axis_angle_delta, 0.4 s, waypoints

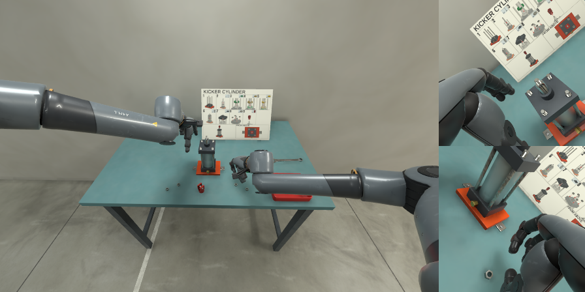R 567 -83 64, 0 1 -100, 95 33 0, 12, tips 17 27 107, 26 66 109, 6 43 74, -13 40 67. L 637 120 214, -1 0 -100, -100 10 1, 93, tips 16 8 123, 28 -100 125, 6 -102 125, -13 -40 67. Base. Head 0 42. Camera 134 -1 633, 74 0 -67, 0 -100 0

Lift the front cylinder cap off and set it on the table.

right position: 0.0 0.0 0.0; gripper: 1.2; thumb: 0.0 0.0 0.0; index: 0.0 0.1 0.0; middle: 0.0 0.0 0.0; ring: 0.0 0.0 0.0
left position: 2.5 -3.4 0.5; rotation: -0.01 -0.13 0.99 4.2; gripper: 9.3; thumb: 0.0 -0.1 0.1; index: 0.0 0.0 0.0; middle: 0.0 0.0 0.0; ring: 0.0 0.0 0.0
base: 0.0 0.0 0.0
head: 0.1 0.0
